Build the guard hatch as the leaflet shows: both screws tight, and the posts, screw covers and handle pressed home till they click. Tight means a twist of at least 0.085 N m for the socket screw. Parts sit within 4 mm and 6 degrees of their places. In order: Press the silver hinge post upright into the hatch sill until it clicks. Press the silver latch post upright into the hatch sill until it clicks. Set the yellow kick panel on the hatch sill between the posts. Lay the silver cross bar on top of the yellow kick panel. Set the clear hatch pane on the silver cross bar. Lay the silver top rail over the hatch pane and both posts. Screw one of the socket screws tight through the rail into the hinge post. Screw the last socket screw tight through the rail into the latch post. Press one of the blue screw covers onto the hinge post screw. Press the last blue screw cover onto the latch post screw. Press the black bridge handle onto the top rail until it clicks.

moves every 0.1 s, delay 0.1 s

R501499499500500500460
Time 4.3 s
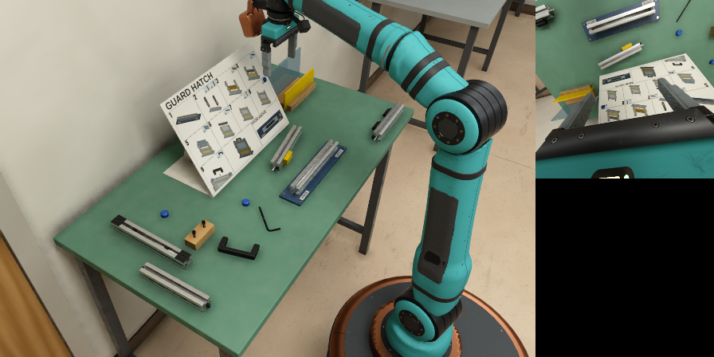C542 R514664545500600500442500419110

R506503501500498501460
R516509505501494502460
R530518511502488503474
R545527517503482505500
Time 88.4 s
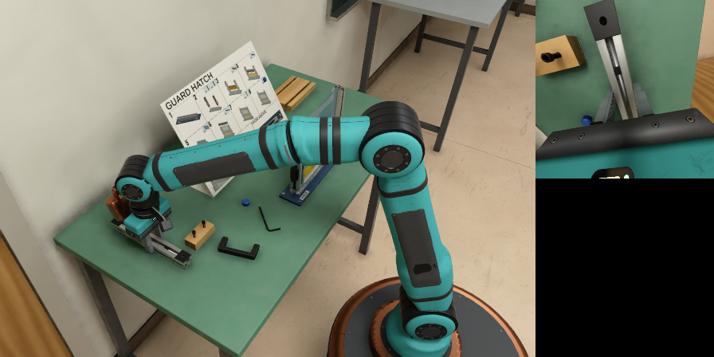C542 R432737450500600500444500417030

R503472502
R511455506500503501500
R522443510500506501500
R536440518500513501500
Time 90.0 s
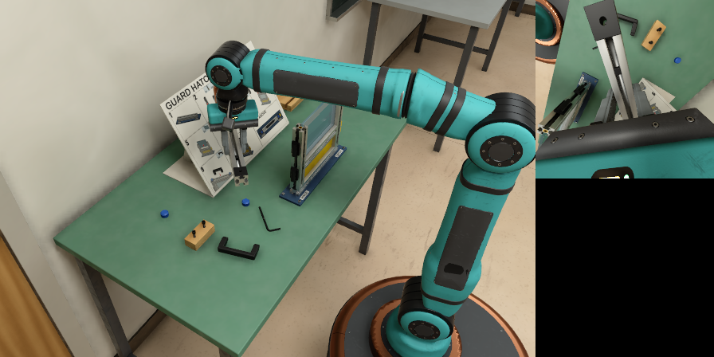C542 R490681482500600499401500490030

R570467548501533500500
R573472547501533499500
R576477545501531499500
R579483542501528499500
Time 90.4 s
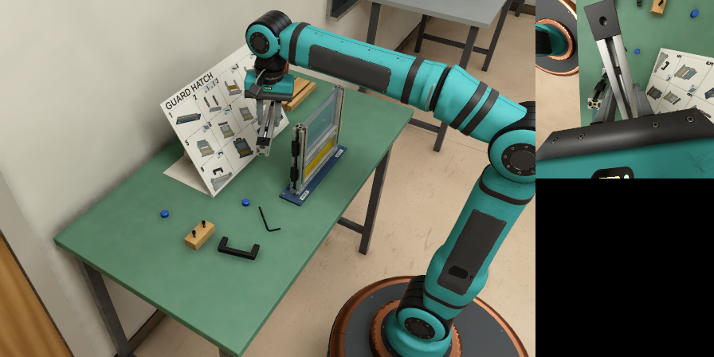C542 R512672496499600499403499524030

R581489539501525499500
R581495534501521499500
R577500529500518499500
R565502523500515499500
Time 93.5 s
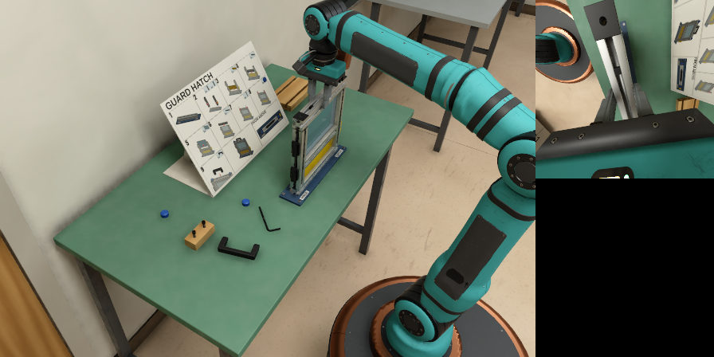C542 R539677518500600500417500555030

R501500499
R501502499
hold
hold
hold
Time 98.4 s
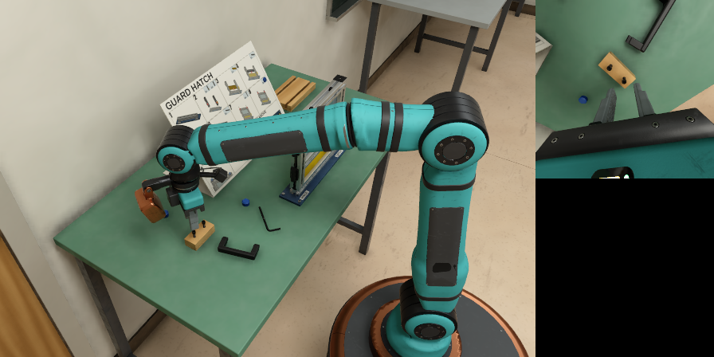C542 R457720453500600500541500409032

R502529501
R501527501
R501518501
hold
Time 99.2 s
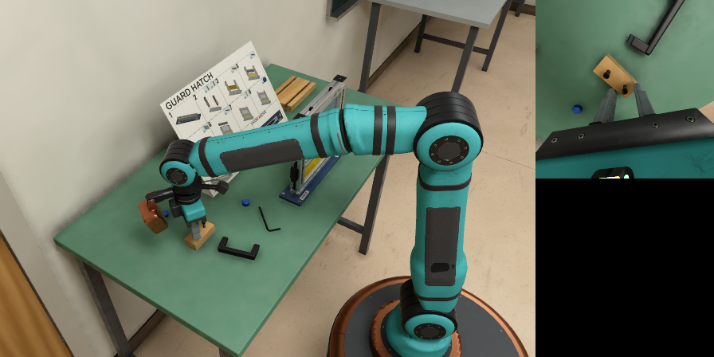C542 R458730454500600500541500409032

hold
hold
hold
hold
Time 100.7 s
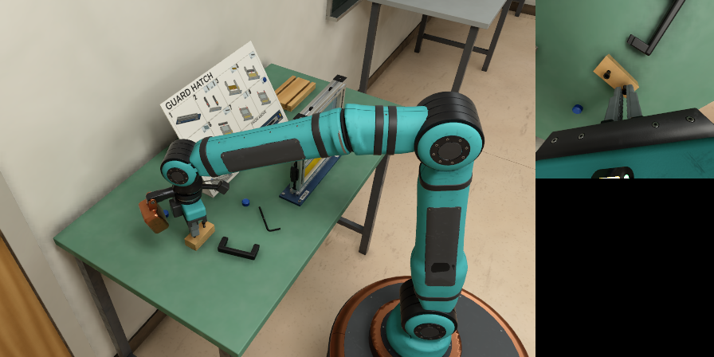C542 R458728454500600500541500409008

R520446511500488500500
R533438518500479500500
R543434524500471500500
R550433527500464500500
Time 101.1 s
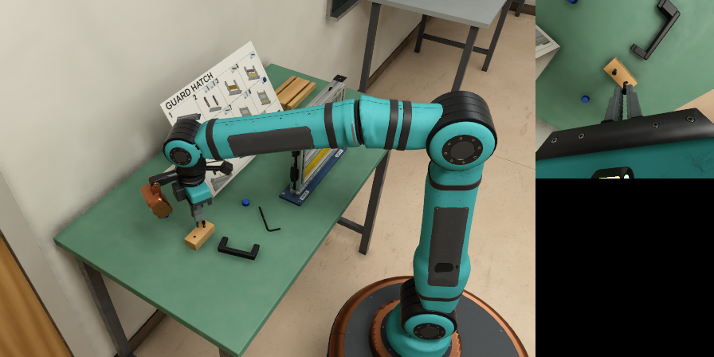C542 R464712457499600500554500416008

R553432530500459500500
R555433531501456499500
R556434532501455499500
R556435534501455499500
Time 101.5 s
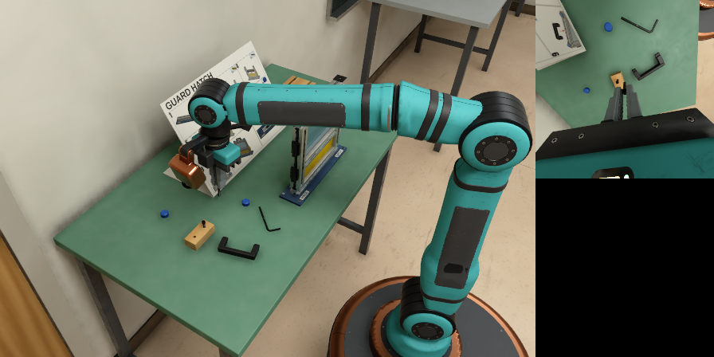C542 R479692466499600500584501445008

R556437535500455499500
R553443535500455499500
R552449534501454499500
R553456537501456499500
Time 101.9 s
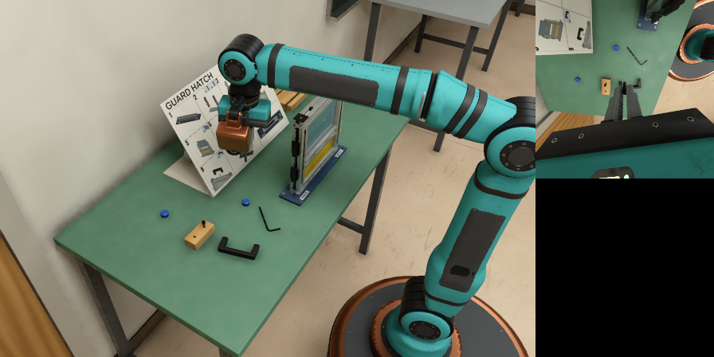C542 R496673476499600499600501490008

R557461541501459499500
R560469545501464500500
R560477547501469500500
R553486541501476499500
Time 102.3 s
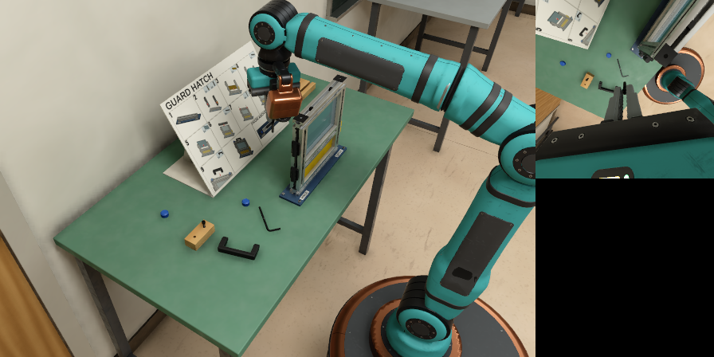C542 R513662488499600499594501533008

R542493533501483499500
R527497521501490499500
hold
hold
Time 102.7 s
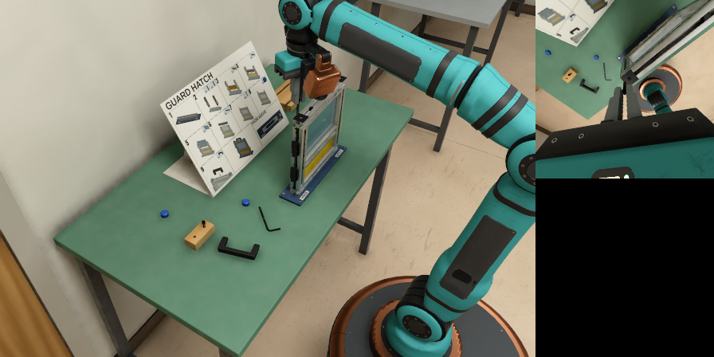C542 R525660498499600500587501550008

hold
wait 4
R500500499
hold
hold
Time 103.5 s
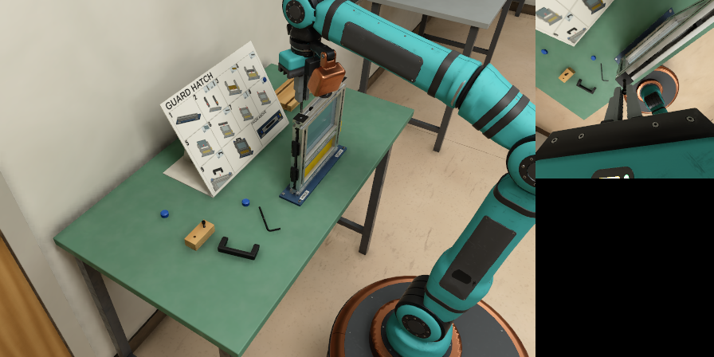C542 R526660499500600500586500550008

hold
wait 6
R501503499
R501507499
R501510499
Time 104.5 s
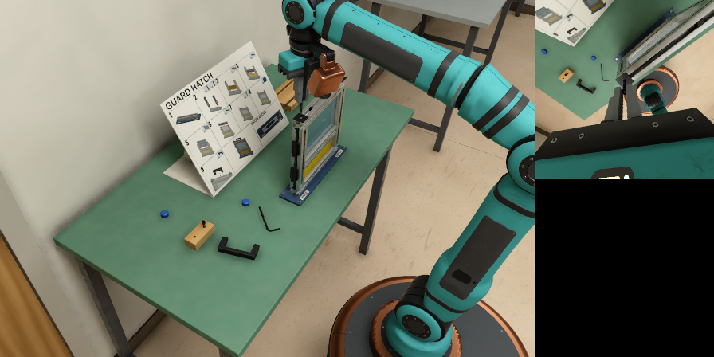C542 R526661499500600500586500550008

R501509499
R501506500
hold
hold
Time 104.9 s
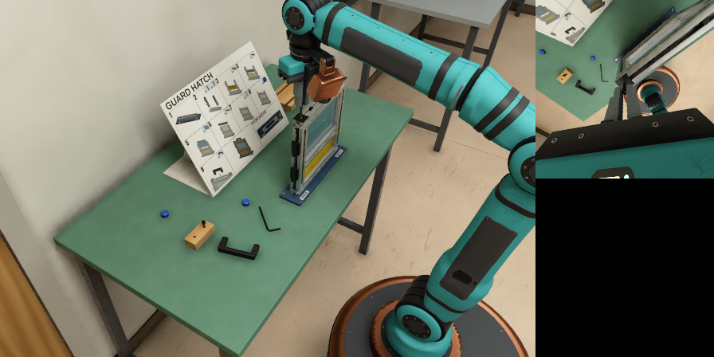C542 R526663499500600500586500550008

hold
hold
R501506499
R501513499
R501518499
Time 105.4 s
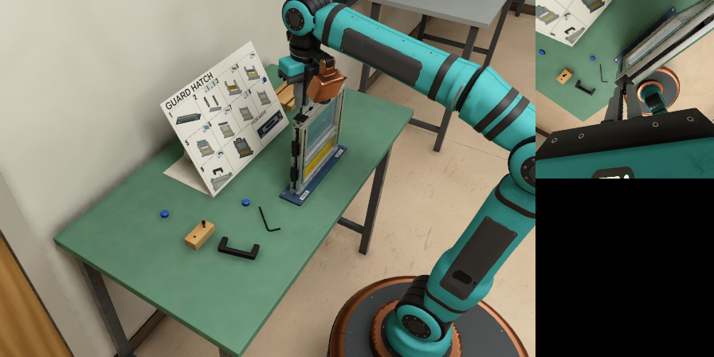C542 R526665499500600500586500550008

R501518499
R501515499
R501511499
R501507499
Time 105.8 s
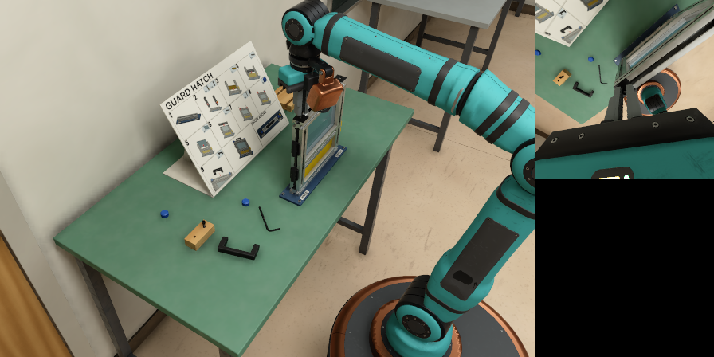C542 R526670499500600500586500550008

hold
hold
hold
R501501500500523500500
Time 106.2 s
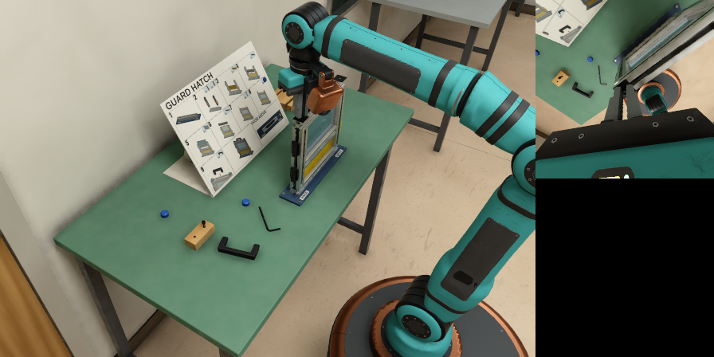C542 R526671498500600500586500550008

R501502500500545500500
R501502500500565500500
R501502500500573500500
R501502500500576500500
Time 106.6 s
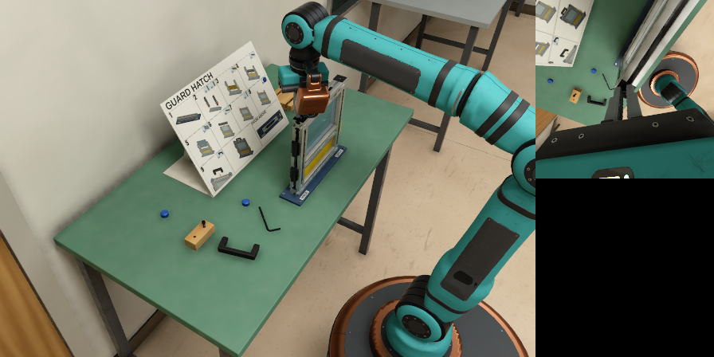C542 R526671499500600500600500499008

R501502499500577500500
R501502499500577500500
R501502499500577500500
R501502499500577500500
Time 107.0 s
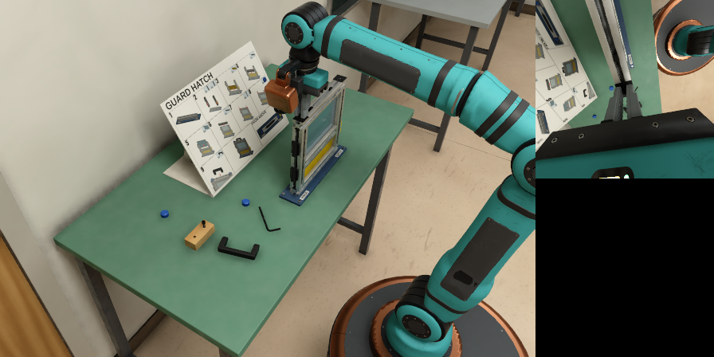C542 R526671498500600500568500427008

R501502499501577500500
R501502499501578500500
R501502499501578500500
R501502500500578500500
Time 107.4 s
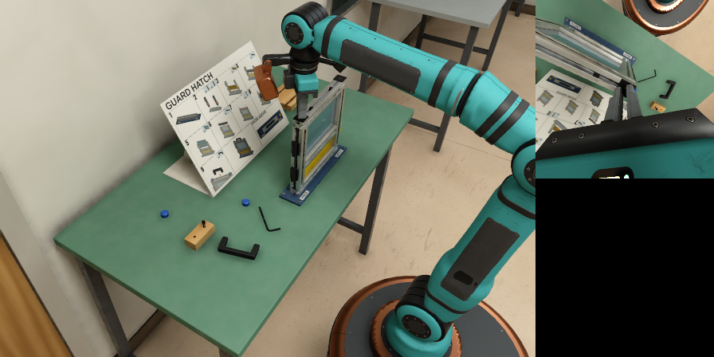C542 R526671498500600500493500400008

R500502500500577500500
R500502500501577500500
R500502500501577500500
R500502499501578500500
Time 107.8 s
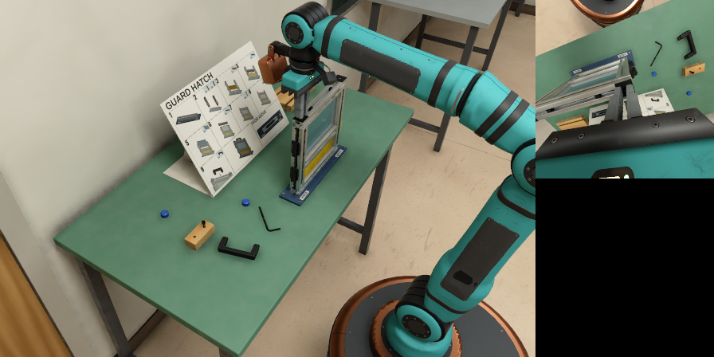C542 R526671498500600500423500436008

R501502499501578500500
R501502500500578500500
R500502500500578500500
R500502500500577500500
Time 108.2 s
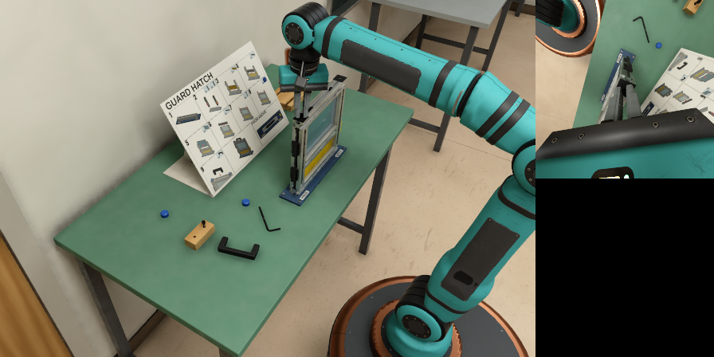C542 R526671498500600500401500513008

R500502500500577500500
R501502500500577500500
R501502500500578500500
R501502500500578500500
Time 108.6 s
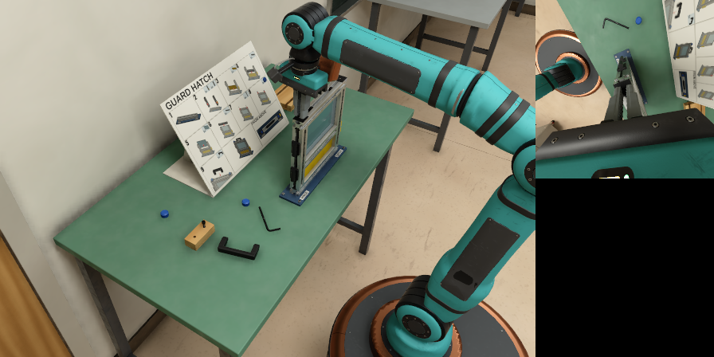C542 R526671498500600500441500581008

R501502500500578500500
R501502500500577500500
R501502500500574500500
R501502500500555500500
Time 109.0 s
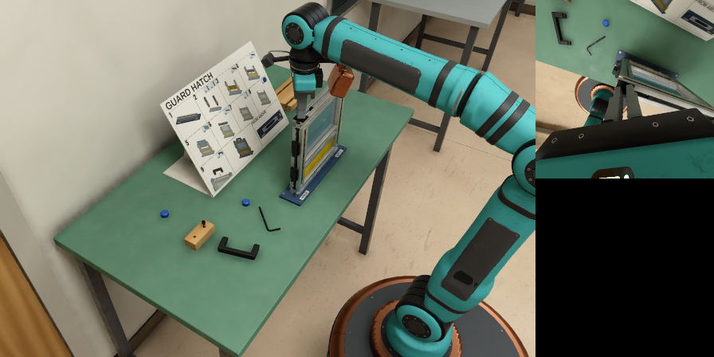C542 R526671498500600500518500598008

R501502500500529500510
R501500500500493500500
R501498499500463500500
R501495498500442500500
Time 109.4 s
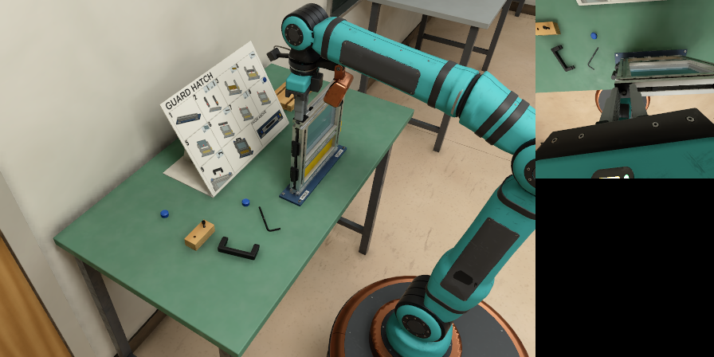C542 R526672499500600500530500596018

R501496499500432500500
R501498499500428500500
R501499500500427500500
R501499499500426500500
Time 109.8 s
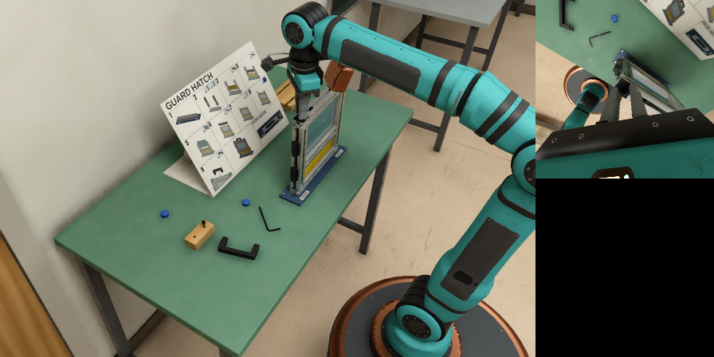C542 R526671498500600500458500591018

R501499499500426500500
R501499499500426500500
R501499499500427500500
R501499499500427501500
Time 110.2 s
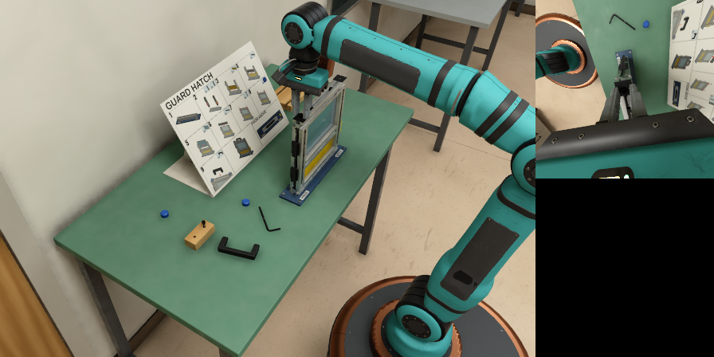C542 R526671498501600500406501535018

R501499499500427501500
R501499500500427501500
R501498500500426500500
R501499500500426500500
